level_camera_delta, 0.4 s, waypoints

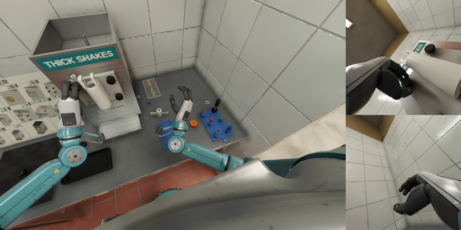R 16 409 402, -35 0 94, 72 -64 27, 35, tips 15 22 125, 24 72 126, 7 72 125. L -346 319 329, -34 0 94, -28 95 -11, 25, tips 15 -26 124, 24 -67 126, 6 -65 126. Base. Camera 1344, 0 82 57, 100 0 0

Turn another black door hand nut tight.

R500500500500500500499t500500500i500500500m500500500 L500500500500500499511t500504500i499494499m500493499 B500500500
